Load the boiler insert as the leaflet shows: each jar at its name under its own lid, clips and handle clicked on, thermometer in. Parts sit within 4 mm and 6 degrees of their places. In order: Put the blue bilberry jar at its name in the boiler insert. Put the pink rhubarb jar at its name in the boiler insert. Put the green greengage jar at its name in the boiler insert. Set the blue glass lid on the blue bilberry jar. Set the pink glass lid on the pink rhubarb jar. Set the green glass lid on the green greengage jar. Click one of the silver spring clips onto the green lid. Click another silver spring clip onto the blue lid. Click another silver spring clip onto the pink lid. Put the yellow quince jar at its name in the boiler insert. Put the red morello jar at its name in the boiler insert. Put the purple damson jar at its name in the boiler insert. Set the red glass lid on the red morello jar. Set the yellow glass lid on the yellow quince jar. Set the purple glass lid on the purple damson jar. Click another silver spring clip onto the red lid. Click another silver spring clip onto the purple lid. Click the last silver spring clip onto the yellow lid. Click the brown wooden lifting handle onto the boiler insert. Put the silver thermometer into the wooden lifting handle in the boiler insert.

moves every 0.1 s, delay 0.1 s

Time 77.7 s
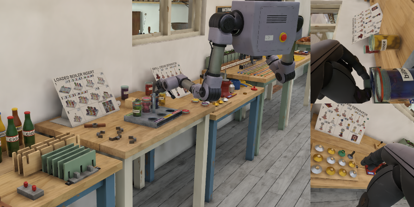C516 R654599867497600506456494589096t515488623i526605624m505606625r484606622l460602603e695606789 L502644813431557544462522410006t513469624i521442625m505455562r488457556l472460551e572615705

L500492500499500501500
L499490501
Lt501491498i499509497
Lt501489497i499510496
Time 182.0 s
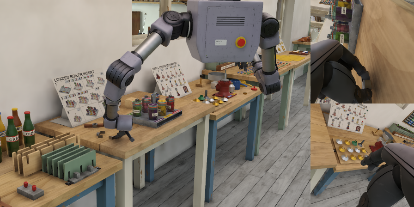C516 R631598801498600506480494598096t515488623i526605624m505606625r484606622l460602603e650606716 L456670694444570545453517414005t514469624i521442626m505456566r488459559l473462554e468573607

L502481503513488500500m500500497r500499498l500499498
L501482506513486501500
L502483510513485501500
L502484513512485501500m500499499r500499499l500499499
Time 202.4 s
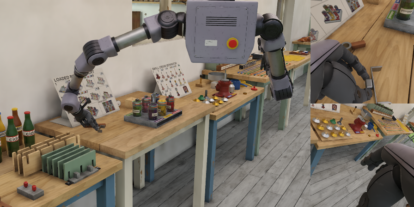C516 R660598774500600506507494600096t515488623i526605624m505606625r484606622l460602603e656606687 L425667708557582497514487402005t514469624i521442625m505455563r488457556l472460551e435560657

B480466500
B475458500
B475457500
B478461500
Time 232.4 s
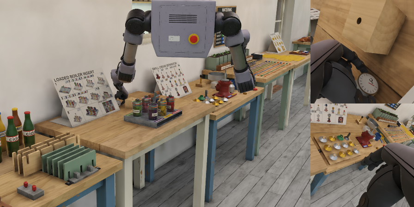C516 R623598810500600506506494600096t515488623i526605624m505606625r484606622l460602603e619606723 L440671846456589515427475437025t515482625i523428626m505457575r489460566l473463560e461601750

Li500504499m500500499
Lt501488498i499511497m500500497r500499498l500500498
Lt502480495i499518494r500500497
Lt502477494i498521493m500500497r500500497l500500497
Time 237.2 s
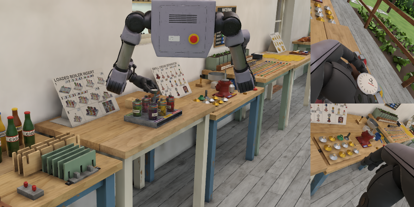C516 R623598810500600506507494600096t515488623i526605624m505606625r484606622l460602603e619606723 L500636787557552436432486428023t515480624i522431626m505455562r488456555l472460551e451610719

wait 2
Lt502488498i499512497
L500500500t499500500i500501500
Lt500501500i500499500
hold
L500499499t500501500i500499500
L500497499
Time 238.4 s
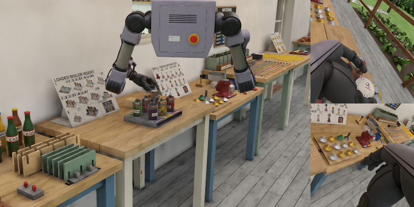C516 R623598810500600506506494600096t515488623i526605624m505606625r484606622l460602603e619606723 L497628789557552437433486428036t515489625i524419626m505456567r488459559l473461554e447608721

L471466525t500510500i501490500m500500506r500501506l500501505
L471466525t500511500i501490500m500500505r500501504
L470465525t500511500i501489500r500501503
L471465525t500511499i501490499l500500501
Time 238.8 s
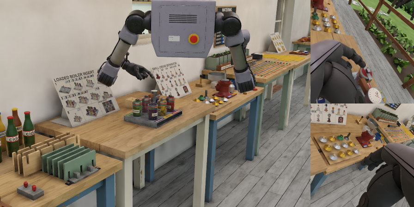C516 R623598810500600506506494600096t515488623i526605624m505606625r484606622l460602603e619606723 L486615798557552437433486428054t515501625i525408626m505457573r489460565l473462559e438602730

L477472520t500510498i501490499r500500501
L484480514i501493499
L491489507
Lt500501500
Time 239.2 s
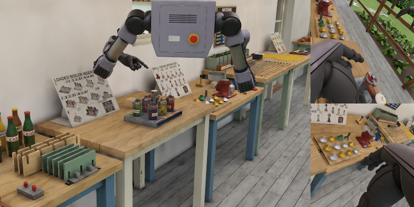C516 R623598810500600507507493600096t515488623i526605624m505606625r484606622l460602603e619606723 L477604806557552437433486428071t515512623i526396625m505457574r489460566l473462559e431593740

hold
hold
L500500500
hold
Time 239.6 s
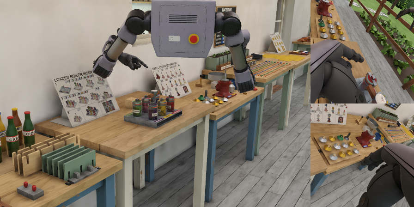C516 R623598810500600506506494600096t515488623i526605624m505606625r484606622l460602603e619606723 L477604806557552436433486428071t515512623i526395625m505457574r489460566l473462559e431593740

hold
hold
hold
hold
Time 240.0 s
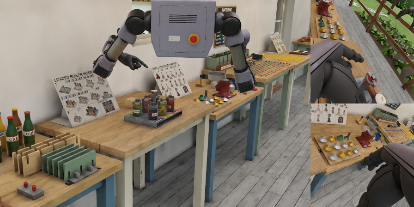C516 R623598810500600506506494600096t515488623i526605624m505606625r484606622l460602603e619606723 L477604806557552436433486428071t515512623i526395625m505457574r489460566l473462559e431593740

hold
hold
hold
hold
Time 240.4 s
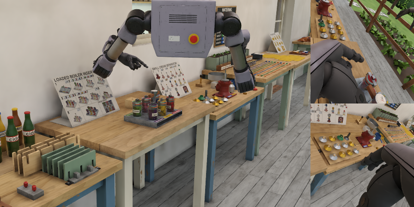C516 R623598810500600506506494600096t515488623i526605624m505606625r484606622l460602603e619606723 L477604806557552436433486428071t515512623i526395625m505457574r489460566l473462559e431593740

done
